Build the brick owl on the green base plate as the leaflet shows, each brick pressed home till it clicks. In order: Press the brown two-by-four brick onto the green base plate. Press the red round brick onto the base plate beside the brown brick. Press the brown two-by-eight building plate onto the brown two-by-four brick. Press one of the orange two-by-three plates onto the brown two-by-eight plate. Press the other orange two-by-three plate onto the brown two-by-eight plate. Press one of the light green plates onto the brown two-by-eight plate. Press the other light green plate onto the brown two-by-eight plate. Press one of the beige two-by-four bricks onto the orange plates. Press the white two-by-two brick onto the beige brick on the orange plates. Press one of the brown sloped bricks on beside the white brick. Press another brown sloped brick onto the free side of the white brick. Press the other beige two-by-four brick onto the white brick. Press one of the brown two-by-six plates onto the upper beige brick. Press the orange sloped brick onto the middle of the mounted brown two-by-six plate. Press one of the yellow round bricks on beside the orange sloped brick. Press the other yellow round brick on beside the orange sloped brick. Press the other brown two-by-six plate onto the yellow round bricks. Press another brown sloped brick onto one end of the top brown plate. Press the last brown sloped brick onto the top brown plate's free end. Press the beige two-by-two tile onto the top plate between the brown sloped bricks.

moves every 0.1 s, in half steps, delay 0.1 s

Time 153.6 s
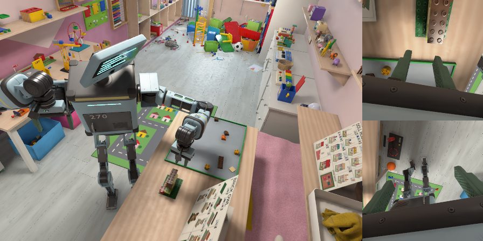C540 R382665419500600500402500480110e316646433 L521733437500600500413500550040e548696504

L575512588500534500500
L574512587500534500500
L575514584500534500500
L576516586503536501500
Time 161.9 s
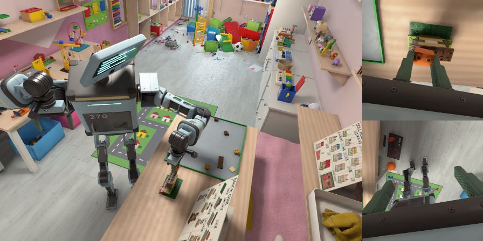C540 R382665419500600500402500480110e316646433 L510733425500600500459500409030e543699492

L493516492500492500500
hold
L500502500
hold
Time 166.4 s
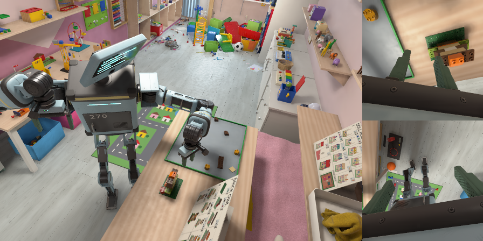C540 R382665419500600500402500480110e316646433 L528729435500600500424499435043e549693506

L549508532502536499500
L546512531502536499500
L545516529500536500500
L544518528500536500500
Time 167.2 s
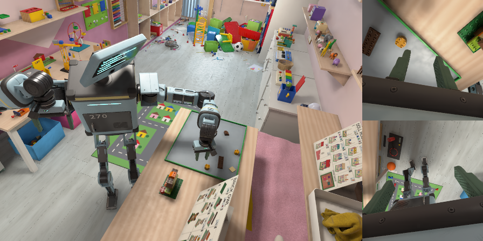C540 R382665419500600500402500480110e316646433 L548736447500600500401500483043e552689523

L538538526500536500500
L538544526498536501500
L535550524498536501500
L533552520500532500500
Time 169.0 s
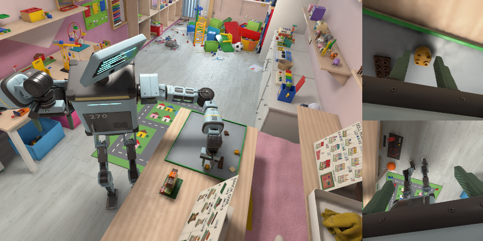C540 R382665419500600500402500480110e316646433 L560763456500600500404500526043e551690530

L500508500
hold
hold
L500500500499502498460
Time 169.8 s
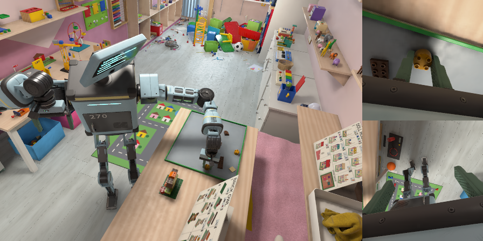C540 R382665419500600500402500480110e316646433 L560766456500600500404500527030e551691530

hold
hold
L500476500
L499450498
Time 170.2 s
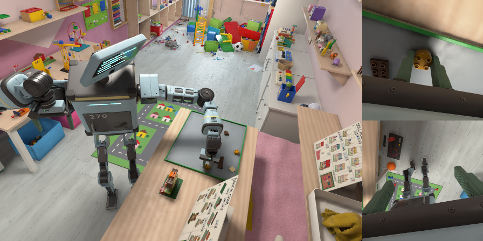C540 R382665419500600500402500480110e316646433 L560765456500600500404500527030e551691530

L489426493
L475412485500502500500
L458410476
L442416469501502502500
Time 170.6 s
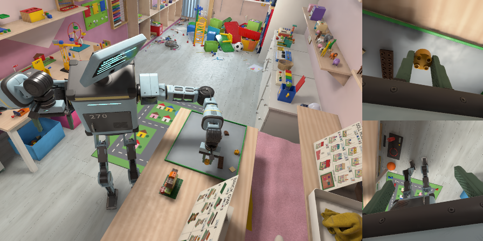C540 R382665419500600500402500480110e316646433 L557748454500600499404501528030e552688531

L432426463501504502500e502504460
L425434458
L418446455500504500500
L412460452
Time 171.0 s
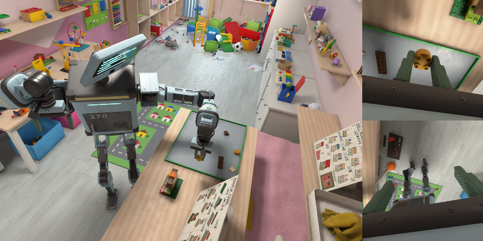C540 R382665419500600500402500480110e316646433 L541733446500600500404500530030e552689523

L408474450500504500500
L407486448
L409498451500502500500
L416510456500502500500e479512429
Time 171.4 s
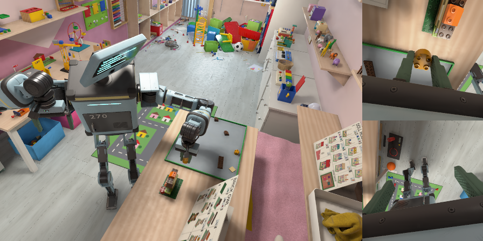C540 R382665419500600500402500480110e316646433 L521728435500600500405500532030e549693507

L441522470
L467526482
L490518494
L499508498
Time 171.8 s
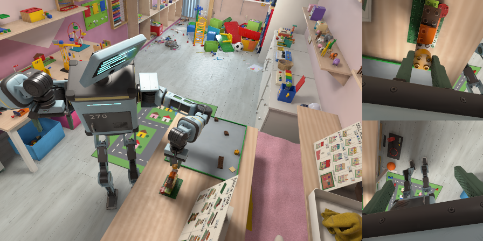C540 R382665419500600500402500480110e316646433 L510732430500600500405500533030e546696496

hold
L500500500500502500500
hold
hold
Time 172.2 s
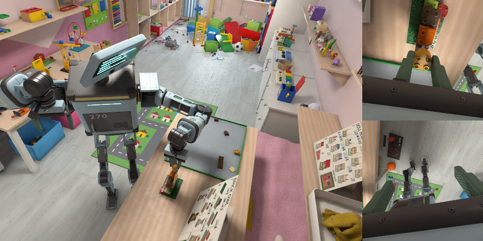C540 R382665419500600500402500480110e316646433 L510732430500600500406500533030e546696496

L502512503
L501524506502500499500
L500528504
L500524500
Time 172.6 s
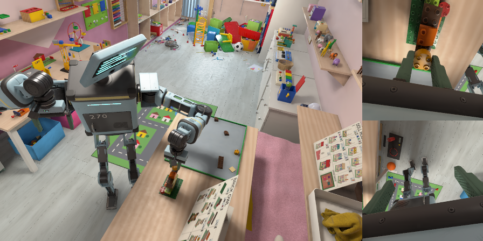C540 R382665419500600500402500480110e316646433 L511736430501600501406500533030e546697496

L499516498
L499512498
L500508500
L500504500
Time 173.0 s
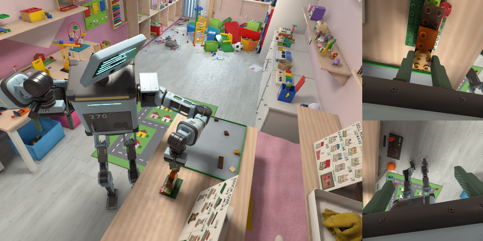C540 R382665419500600500402500480110e316646433 L510739430501600501406500533030e546698497

hold
hold
L501502497
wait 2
L500502500
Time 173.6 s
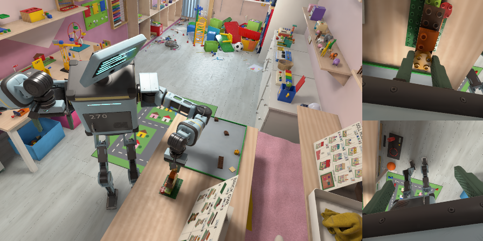C540 R382665419500600500402500480110e316646433 L511740430501600501406500533030e545698497

hold
L500502500
L499502498
L496502498
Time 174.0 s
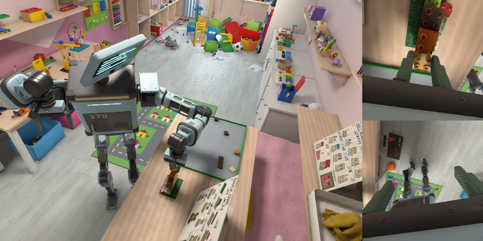C540 R382665419500600500402500480110e316646433 L511740430501600501406500533030e545699497

L499508498
L500514500
L503518501
L503522501
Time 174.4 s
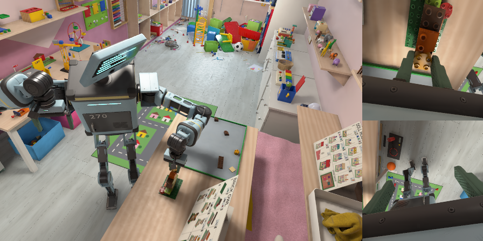C540 R382665419500600500402500480110e316646433 L510741429501600500406501533030e545699496

L503518501
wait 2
L503510501
L503502501503500501513
L503500501
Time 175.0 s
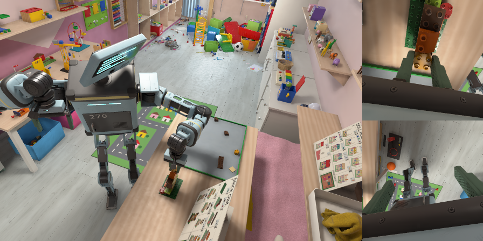C540 R382666419500600500402500480110e316646433 L510741429500600500406500533030e545699497

L500500500502500499500
hold
L498494501
L500476500
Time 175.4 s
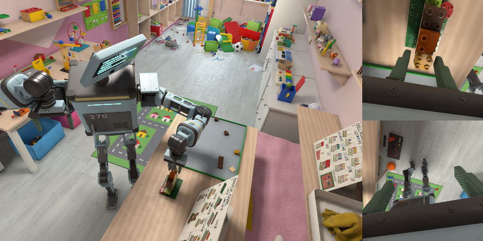C540 R382665419500600500402500480110e316646433 L510741429500600501406500533043e545699496

L503458501
L512448505500504500500
L524450514500508500497
L549464529498514501500
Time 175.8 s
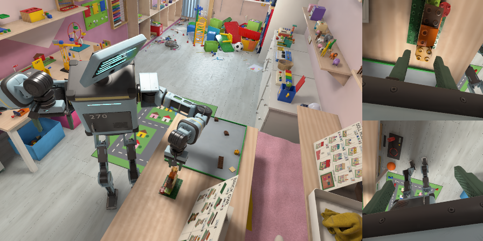C540 R382665419500600500402500480110e316646433 L511733430501600501406500534043e546697496

L574482543498518501500
L587496553500520500500
L590506554500522500500
L591512553500524500500
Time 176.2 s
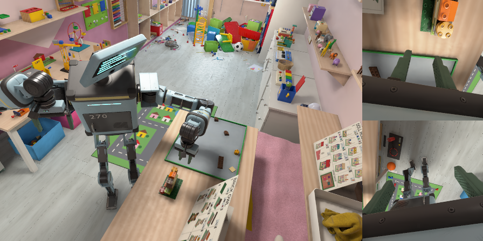C540 R382665419500600500402500480110e316646433 L525728438500600500411500546040e550693509

L590516554500524500500
L591516556500526500500
L592518555500526500500
L591522553500526500500
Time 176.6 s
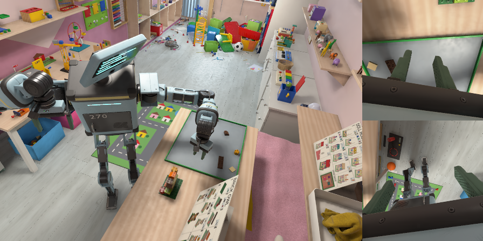C540 R382665419500600500402500480110e316646433 L545731450500600500421500561040e552688526

L589524552500526500500
L590524554500528500500
L590524554502528499500
L590524554502526499500
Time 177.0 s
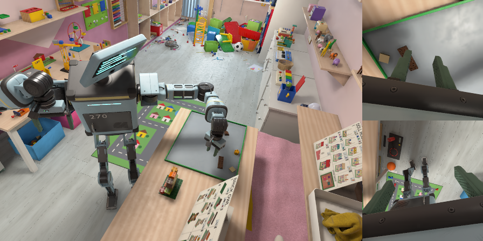C540 R382665419500600500402500480110e316646433 L565736461500600500434500576040e551683537

L590524554500526500500
L590524554499526498500
L590524554499526498500
L590524554500524500500
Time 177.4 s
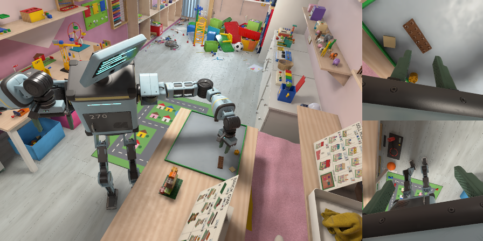C540 R382665419500600500402500480110e316646433 L584741473500600500450500587040e550680541

L590526554500524500500
L587530549500522500500
L579534544501520497500
L554536533501514497500
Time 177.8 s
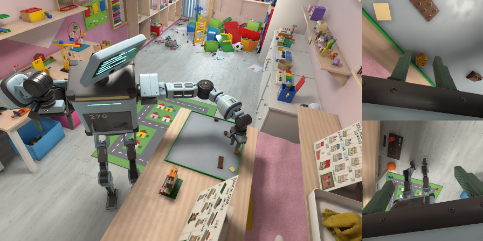C540 R382665419500600500402500480110e316646433 L604747484499600500466500594040e551682539

L529534518500508500500
L510522506500504500500
L503508501
hold
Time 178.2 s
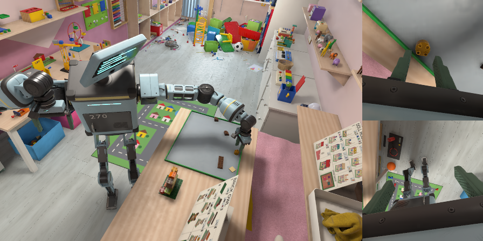C540 R382665419500600500402500480110e316646433 L612754489500600500473500596040e551686535

hold
L497518499
L495534503
L495542503500502500500
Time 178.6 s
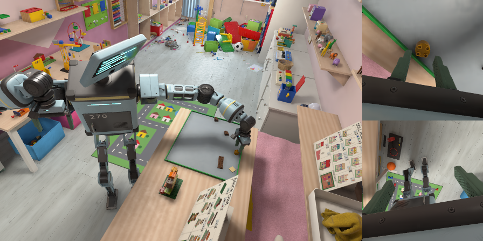C540 R382665419500600500402500480110e316646433 L611756489500600500473500596040e551686535

L498538501
L500534500
L500524500
L500514500
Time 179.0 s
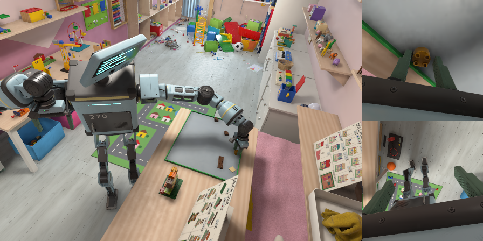C540 R382665419500600500402500480110e316646433 L611764489500600500474500596040e551688533

L500508500
hold
hold
L500500500500500500460
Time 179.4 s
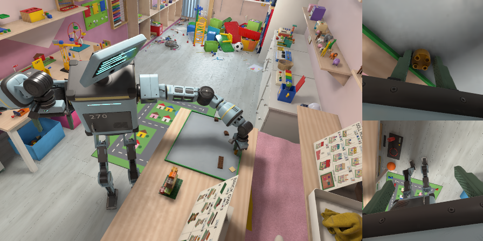C540 R382665419500600500402500480110e316646433 L611766489500600500474500596040e551689533

hold
hold
hold
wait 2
L500476500
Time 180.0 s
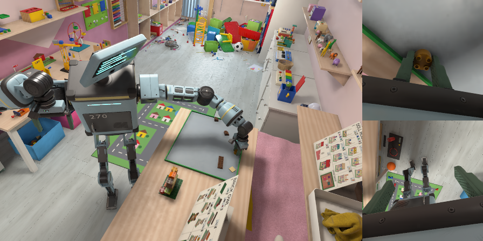C540 R382665419500600500402500480110e316646433 L611766489500600500474500596030e551689533

L499452498500498500500
L490436492500494500500
L476436482500490500500
L452442466500486500500
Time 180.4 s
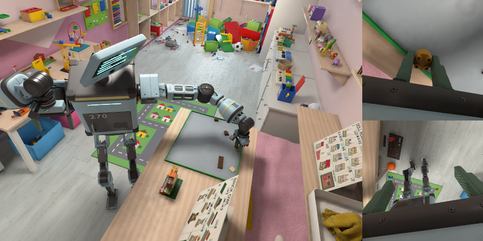C540 R382665419500600500402500480110e316646433 L610755488500600500471500596030e551686535

L431452450500484500500
L420464443501482502500
L415468438501480502500
L414472437500478500500
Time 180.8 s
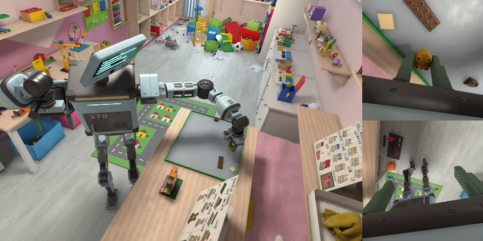C540 R382665419500600500402500480110e316646433 L595746477501600500459500591030e550681540

L415474438500478500500
L414474439499478503500
L414472439498476501500
L415472438500476500500
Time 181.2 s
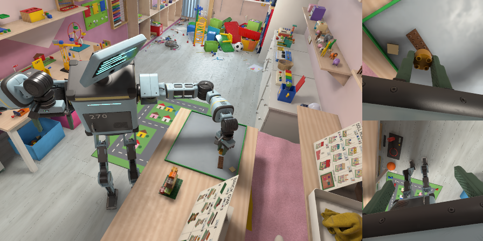C540 R382665419500600500402500480110e316646433 L576739464500600500445500583030e551682538

L417472437500476500500
L415474438501476502500
L415474438500474500500
L415476438500476500500e499522436
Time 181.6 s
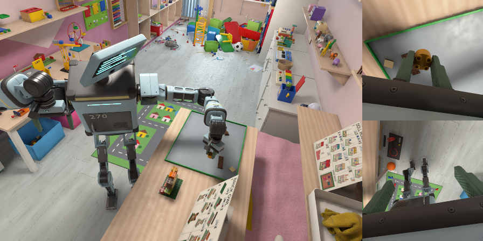C540 R382665419500600500402500480110e316646433 L557733451500600500430500572030e552688529

L415476438500476500500
L413480438500476500500
L413488438500476500500
L412492436498478501500
